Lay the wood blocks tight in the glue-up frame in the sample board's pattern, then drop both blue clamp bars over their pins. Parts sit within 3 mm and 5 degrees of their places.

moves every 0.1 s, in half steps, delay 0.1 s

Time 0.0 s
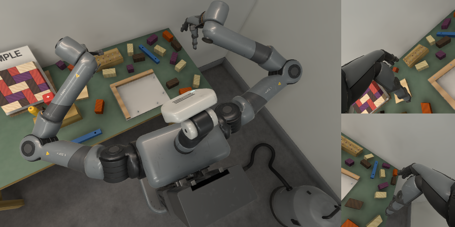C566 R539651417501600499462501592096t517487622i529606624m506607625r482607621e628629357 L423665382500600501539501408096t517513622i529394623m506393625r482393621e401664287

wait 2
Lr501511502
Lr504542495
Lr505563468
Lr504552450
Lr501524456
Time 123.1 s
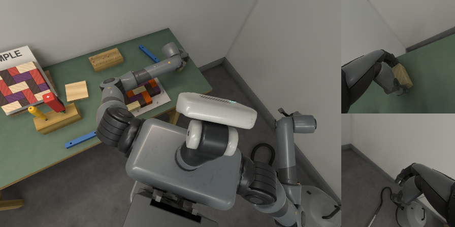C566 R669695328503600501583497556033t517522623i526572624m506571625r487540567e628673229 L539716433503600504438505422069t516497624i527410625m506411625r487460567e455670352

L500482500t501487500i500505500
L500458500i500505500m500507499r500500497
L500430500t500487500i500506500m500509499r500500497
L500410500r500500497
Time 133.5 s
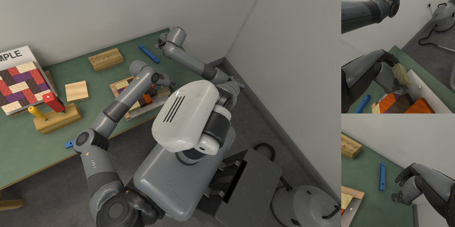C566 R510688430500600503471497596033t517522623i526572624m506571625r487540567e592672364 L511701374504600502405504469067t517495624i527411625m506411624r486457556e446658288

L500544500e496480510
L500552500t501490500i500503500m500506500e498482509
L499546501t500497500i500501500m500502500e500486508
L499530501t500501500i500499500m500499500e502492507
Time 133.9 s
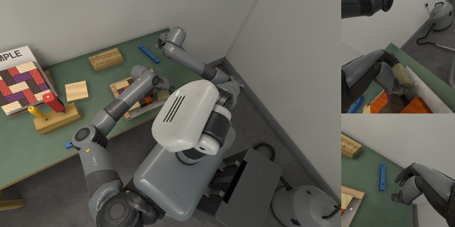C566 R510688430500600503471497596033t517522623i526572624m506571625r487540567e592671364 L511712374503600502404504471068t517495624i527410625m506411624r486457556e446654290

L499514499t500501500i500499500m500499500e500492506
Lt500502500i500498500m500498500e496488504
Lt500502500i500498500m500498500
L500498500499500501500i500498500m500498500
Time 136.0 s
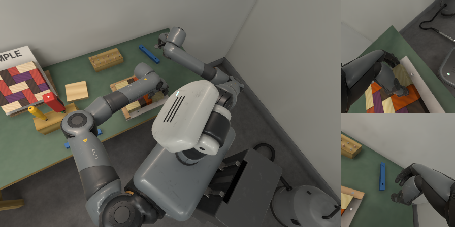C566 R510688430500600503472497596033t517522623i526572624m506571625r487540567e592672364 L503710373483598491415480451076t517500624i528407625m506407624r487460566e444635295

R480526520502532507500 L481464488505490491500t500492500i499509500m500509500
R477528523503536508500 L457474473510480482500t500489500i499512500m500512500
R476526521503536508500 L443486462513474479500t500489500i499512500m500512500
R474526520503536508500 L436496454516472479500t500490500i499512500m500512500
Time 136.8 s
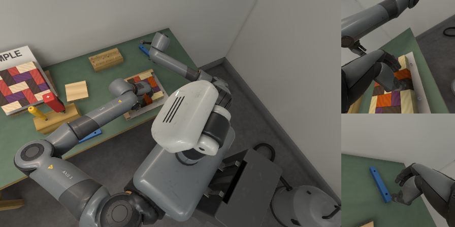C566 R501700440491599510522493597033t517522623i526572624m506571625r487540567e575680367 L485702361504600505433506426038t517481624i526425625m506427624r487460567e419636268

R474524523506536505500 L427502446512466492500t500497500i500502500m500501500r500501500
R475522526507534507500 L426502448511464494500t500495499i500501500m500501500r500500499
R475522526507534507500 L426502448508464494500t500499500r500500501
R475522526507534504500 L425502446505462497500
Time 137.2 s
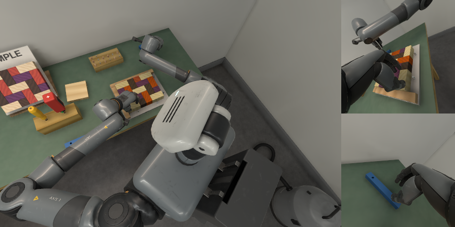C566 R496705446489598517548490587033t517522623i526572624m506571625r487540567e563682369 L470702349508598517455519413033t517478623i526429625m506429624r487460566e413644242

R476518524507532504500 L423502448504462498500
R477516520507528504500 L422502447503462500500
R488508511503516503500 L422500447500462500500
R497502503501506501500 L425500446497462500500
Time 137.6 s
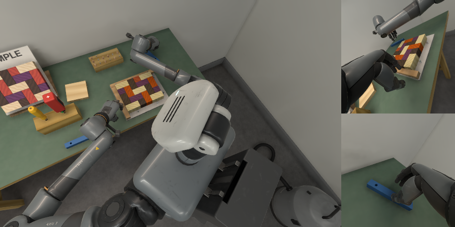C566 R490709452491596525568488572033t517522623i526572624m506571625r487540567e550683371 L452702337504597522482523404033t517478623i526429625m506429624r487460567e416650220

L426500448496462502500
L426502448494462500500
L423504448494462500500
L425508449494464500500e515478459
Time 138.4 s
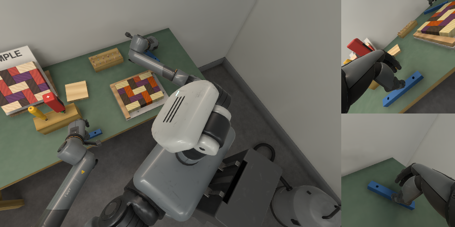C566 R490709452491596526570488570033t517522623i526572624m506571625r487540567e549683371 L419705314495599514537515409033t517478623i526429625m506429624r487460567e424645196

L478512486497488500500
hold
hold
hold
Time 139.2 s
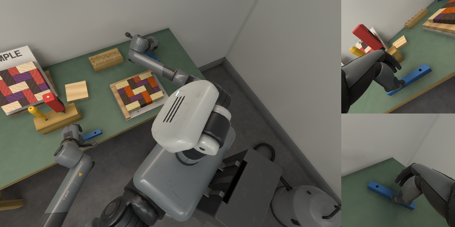C566 R490710452491596526570488570033t517522623i526572624m506571625r487540567e549683371 L413708310494599512547513413033t517478623i526429625m506429624r487460567e425645195

R501538499500498500500
R500542500t500502500i500498500m500497500
R499538499t500507500i499492500m500492500
R500530497t500511500i499489500m500489500e503502500
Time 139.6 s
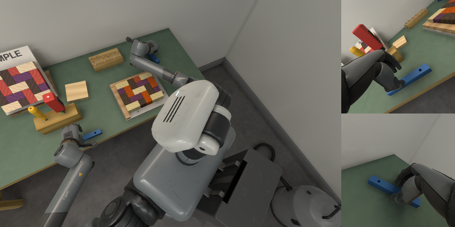C566 R490718452491596525570488571031t517523623i526570624m506570625r487540567e549684369 L413708310494599512547513413033t517478623i526429625m506429624r487460567e425645195

R500516500t500502500i500499500m500499500r500500499
Rt501506498i500499499m500498498r500500497
Rt501511497i500497499m500496498
R500498500t501512497i500495499m500495498r500500497
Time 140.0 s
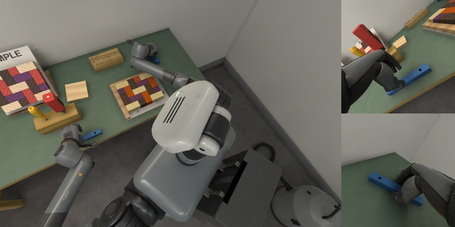C566 R490721452491596526570488571021t517528623i525566624m506565624r487540565e550684369 L413708310494599512547513413033t517478623i526429625m506429624r487460567e425645195

R500480500i500494498m500494498r500500497
R501458499i499493498m500493498r500500497
R501432499500496500500r500500497
R501418496499492499500t501511497i500494499m500494498r500500497
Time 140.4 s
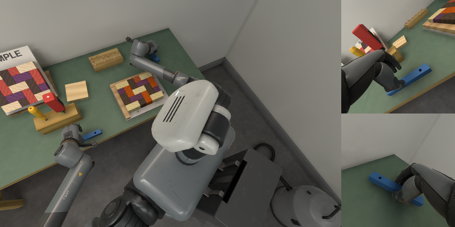C566 R490715452491596525569488571019t517529623i525565624m506564624r487540562e550684370 L413708310494599512547513413033t517478623i526429625m506429624r487460567e425645195

R504428490494482498500
R507448483491472498500r500501497
R510466480491466498500e547492504
R509478478493464496500
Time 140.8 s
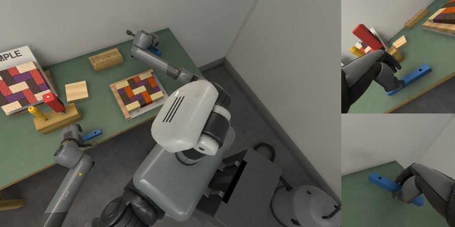C566 R491701449489597519557490582019t517529623i525565624m506564624r487541558e554682372 L413708310494599512547513413033t517478623i526429625m506429624r487460567e425645195

R509486478494464498500r500501499
R508494475494464498500
R510498474496464496500
R510500474497464497500
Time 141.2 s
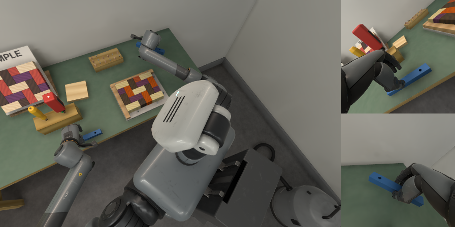C566 R492699443487599511531493595019t517529623i525565624m506564624r487542557e564681371 L413708310494599512547513413033t517478623i526429625m506429624r487460567e425645195

R508500475497464497500
R508500475497462497500
R508498475497462497500e546486490
R508498473497464497500e546484490
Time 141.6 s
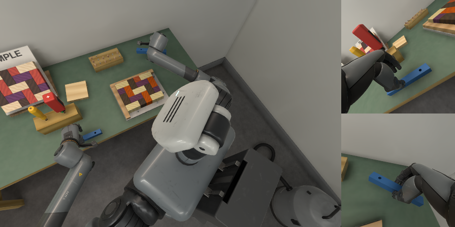C566 R494699437487599505503495600019t517529623i525565624m506564624r487542557e574680368 L413708310494599512547513413033t517478623i526429625m506429624r487460567e425645195

R508498473499464499500
R510500474499464499500
R510500474499464499500
R508500473500462500500
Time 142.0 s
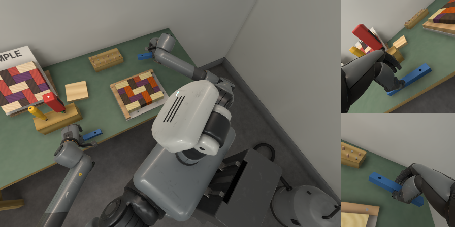C566 R496699431488599500475497597019t517529623i525565624m506564624r487542557e584677365 L413708310494599512547513413033t517478623i526429625m506429624r487460567e425645195

R508498475500462500500
R510498474500464500500
R510500474499464501500
R510500474499462501500
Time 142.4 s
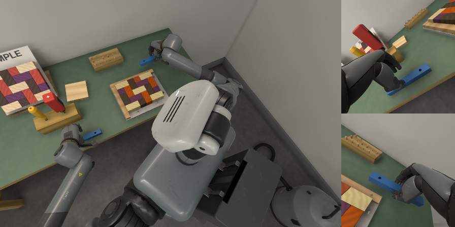C566 R498699425488599497448497586019t517529623i525565624m506564624r487542557e592674362 L413708310494599512547513413033t517478623i526429625m506429624r487460567e425645195

R508498473500462503500
R507500474500464503500
R508500475499464501500
R510500474499464501500
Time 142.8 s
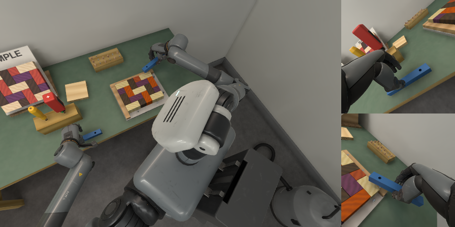C566 R500699419488599493426496567019t517529623i525565624m506564624r487542557e598670359 L413708310494599512547513413033t517478623i526429625m506429624r487460567e425645195

R510500474499464501500
R508498475497462503500
R508498475497462503500
R508500475497464503500
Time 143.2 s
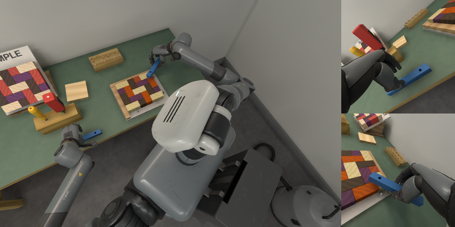C566 R502699413489599488410495543019t517529623i525565624m506564624r487542557e602666359 L413708310494599512547513413033t517478623i526429625m506429624r487460567e425645195

R510500474497464503500
R510500474497462503500
R508500475497462503500
R508500475496464502500
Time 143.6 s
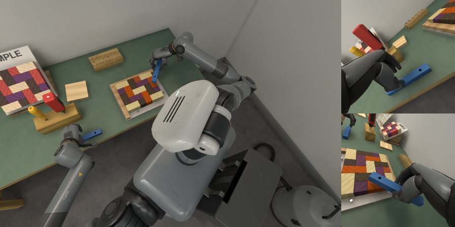C566 R504699407491598484402493516019t517529623i525565624m506564624r487542557e603664359 L413708310494599512547513413033t517478623i526429625m506429624r487460567e425645195

R507504474496462502500
R508508475496462502500
R507514477496464502500
R507518477496464502500
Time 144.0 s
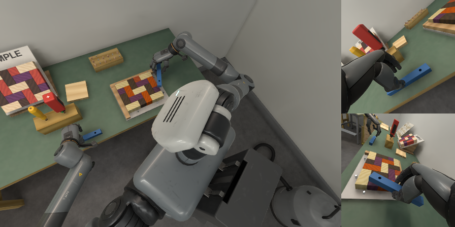C566 R506700402494598479401492488019t517529623i525565624m506564624r487542557e601664362 L413708310494599512547513413033t517478623i526429625m506429624r487460567e425645195

R506522478496462502500
R506524478494462500500
R506526481494466500500
R506524484497472500500
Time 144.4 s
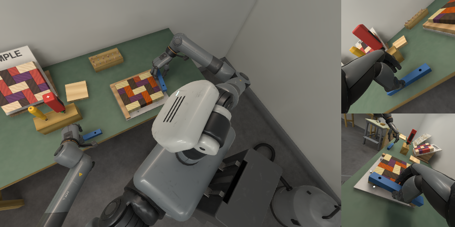C566 R507706396500597474409489460019t517529623i525565624m506564624r487542557e597665365 L413708310494599512547513413033t517478623i526429625m506429624r487460567e425645195

R504514490499484501500
hold
hold
hold
hold
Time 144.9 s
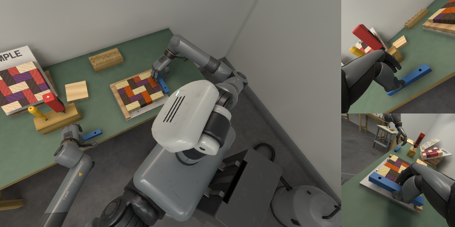C566 R508708395502596473413488452019t517529623i525565624m506564624r487542557e595666367 L413708310494599512547513413033t517478623i526429625m506429624r487460567e425645195

R493504496499496499500
R485508492499494499500
R490506494
hold
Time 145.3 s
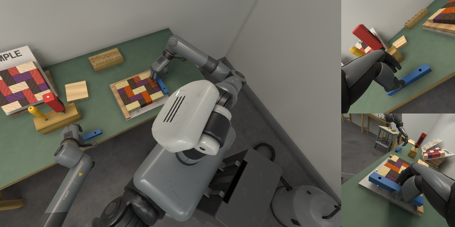C566 R506709394503596472415488449019t517529623i525565624m506564624r487542557e593666368 L413708310494599512547513413033t517478623i526429625m506429624r487460567e425645195

hold
hold
hold
R499498501
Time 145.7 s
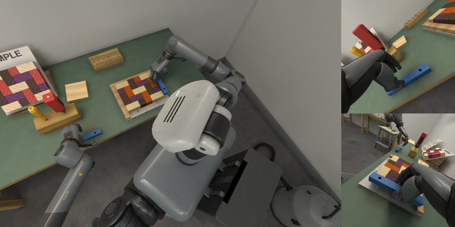C566 R506709394503596472415488449019t517529623i525565624m506564624r487542557e593666368 L413708310494599512547513413033t517478623i526429625m506429624r487460567e425645195

Rt500509498i500496499m500496499
Rt500503500i500499500m500499500
R501500501t500499500i500501500m500501500
Rt500499500i500501500m500501500
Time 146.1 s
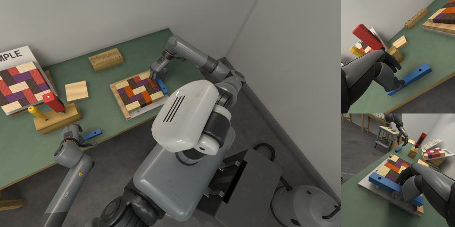C566 R506709394503596472414488449021t517528623i525565625m506565625r487542557e593666368 L413708310494599512547513413033t517478623i526429625m506429624r487460567e425645195

Rt500499500i500502500m500502500
Rt500499500
Rm500502500r500499501
Ri500501500m500502500r500499505
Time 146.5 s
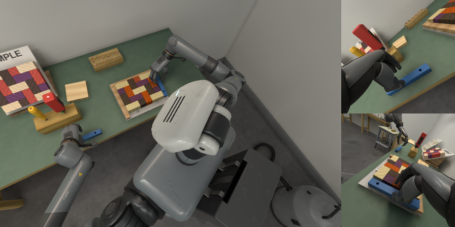C566 R506709394503596472415488449024t516527623i525567625m506567625r487542557e593666368 L413708310494599512547513413033t517478623i526429625m506429624r487460567e425645195

Rr500499505
Rt500499500r500499506
Rr500499505
hold
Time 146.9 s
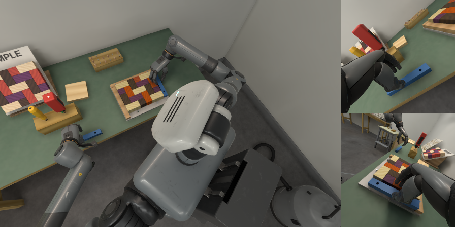C566 R506709394503596472415488449026t516526623i525568625m506568625r487540563e593666368 L413708310494599512547513413033t517478623i526429625m506429624r487460567e425645195

Rr500500502
Rr500500501
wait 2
R500482500501500501500t500498500i500502500m500501500
R497468503503502503500t500497500i500503500m500503500
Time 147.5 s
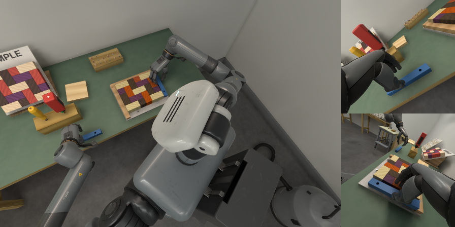C566 R506709394503596472414488449026t516525623i525568625m506568625r487540566e593666368 L413708310494599512547513413033t517478623i526429625m506429624r487460567e425645195

R488472519505508512500t500492500i501508500m500508500
R480482538507512522500t500487500i501512500m500513500
R474494547510516528500t500486500i501513500m500513500
R474502547513518528500
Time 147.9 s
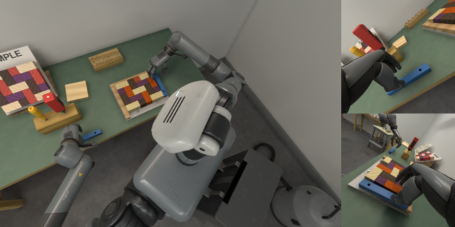C566 R503704400490597477413480455047t516516624i526578625m506579625r487540566e593667367 L413708310494599512547513413033t517478623i526429625m506429624r487460567e425645195

R478504540510518525500
R483502531508514521500
R490502518506508511500
hold
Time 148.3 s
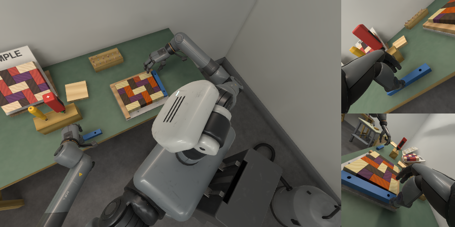C566 R498704408471595486413468463060t516508623i527584625m506584625r487540566e592672364 L413708310494599512547513413033t517478623i526429625m506429624r487460567e425645195

hold
hold
hold
R499518499e503500500
R499534499
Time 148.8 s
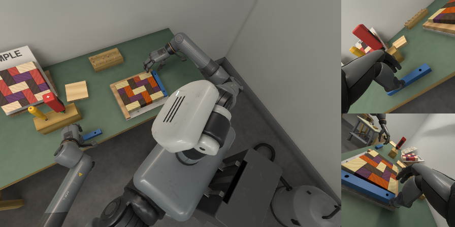C566 R497705408471595487413468463060t516508623i527584625m506585625r487540566e591673363 L413708310494599512547513413033t517478623i526429625m506429624r487460567e425645195

R499532499
R496522499
R493514496
R490504494
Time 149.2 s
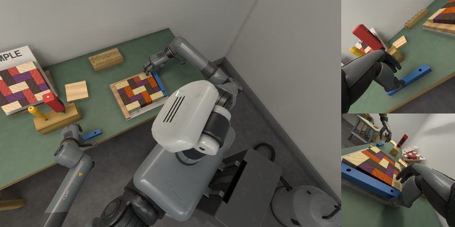C566 R497711408471595487413468463060t516508623i527584625m506585625r487540566e591674363 L413708310494599512547513413033t517478623i526429625m506429624r487460567e425645195

R490498494
R493498496
R500500500
R506498502
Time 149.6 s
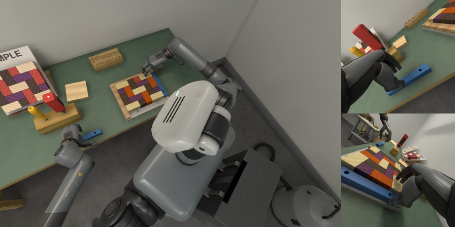C566 R495711407471595487413468463060t516508623i527584625m506585625r487540566e590674363 L413708310494599512547513413033t517478623i526429625m506429624r487460567e425645195

R506488502
R503476500
R500470500
R500470500
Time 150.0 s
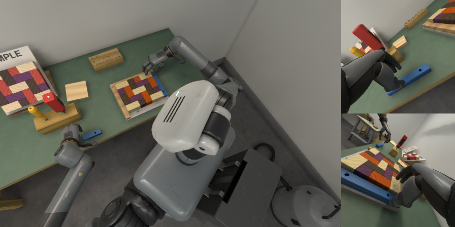C566 R496708407471595487413468463060t516508623i527584625m506585625r487540566e591674363 L413708310494599512547513413033t517478623i526429625m506429624r487460567e425645195

R500482500
hold
hold
R508492512501500496500 L500512500
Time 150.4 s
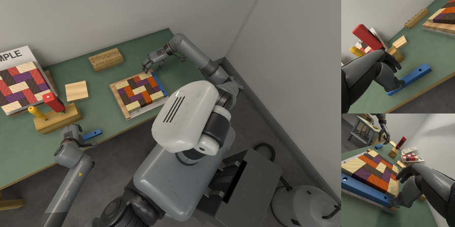C566 R496705408471595487413468463060t516508623i527584625m506585625r487540566e591673364 L413708310494599512547513413033t517478623i526429625m506429624r487460567e425645195

R519484527504500490500 L500526500499500501500
R530474548506500484500 L500538500
R539470561509500478500 L499542501t500498500i500502500m500502500
R544468568511500475500 L499536501t500492500i499508500m500508500
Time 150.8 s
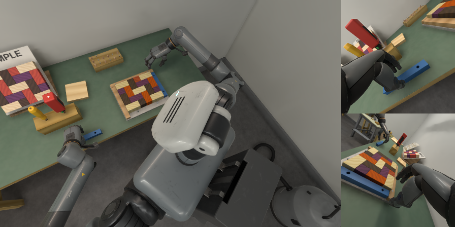C566 R501701415480598491410478462060t516508623i527584625m506585625r487540566e591669368 L413715310493599511547513413033t517478623i526429625m506429624r487460567e425649195

R544468568511500475500 L500530500t500489500i499511500m500511500
R533474553509500481500 L501518499t500498500i500501500m500501500
R523484534505500488500 Lt501495499i500501499m500501499r500500498
R512494516501500493500 Lt501490497i500503498m500502498r500500497
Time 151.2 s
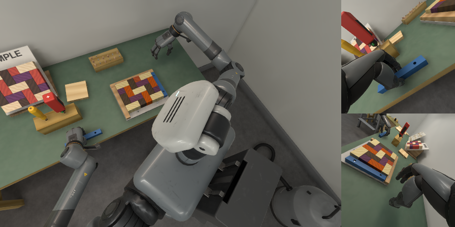C566 R510695429496600497408495461060t516508623i527584625m506585625r487540566e589660375 L413720310493599511547513413022t517473624i525434625m506434625r487460567e427653196

R503498505 L500498500t501489497i500506498m500505498
L500482500t501489497i499506498m500506498r500500497
L500460500r500500497
L501436501501500501500r500500497e488458495
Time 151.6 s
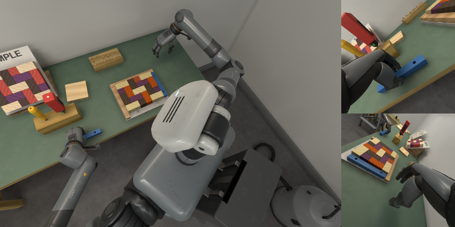C566 R511694430498600497408497461060t516508623i527584625m506585625r487540566e588658377 L413717310493599511547513413019t517471623i525435624m506435624r487460563e426652196

L507422504503500503500r500500497e491456492
L532428515513500506500r500500497e502488491
L560444529522500511500e511526497
L576462538523498513500i500506499r500499498e513558512
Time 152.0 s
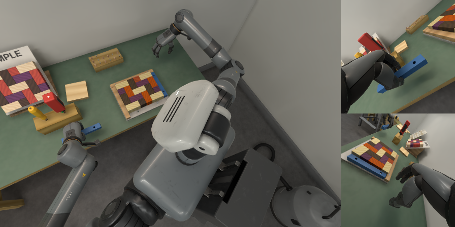C566 R511694430498600497408497461060t516508623i527584625m506585625r487540566e588658377 L418702313490598518546521414019t517471623i525435624m506435624r487460559e425646194

L586476544520498510500e513576530
L589490547515500508500e511582547
L589496550510500506500r500499499e514582563
L589500550e516578573
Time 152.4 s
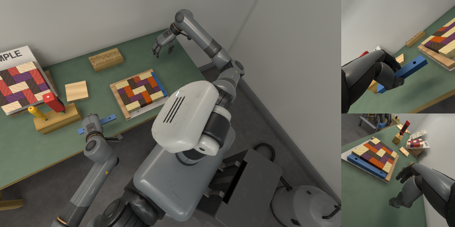C566 R511694430498600498408497461060t516508623i527584625m506585625r487540566e589658377 L437698323482593531545536418019t517471623i525435624m506435624r487459558e428661200

L589500550e516568584
L588500551499500499500e518560594
L587500550496500496500e523552598
L588500551491500495500e529544606
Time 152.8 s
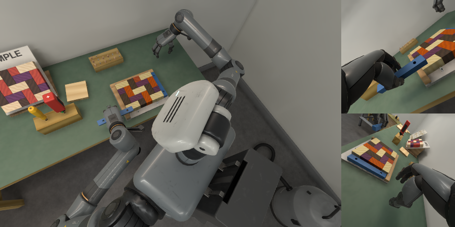C566 R511694430498600498408497461060t516508623i527584625m506585625r487540566e589658377 L456698335482593531545536418019t517471623i525435624m506435624r487458557e432677219

L588500551490500494500e535536608
L585508552488500492500e543528602
L584518550485500492500e550522595
L581528548484500491500e553516585
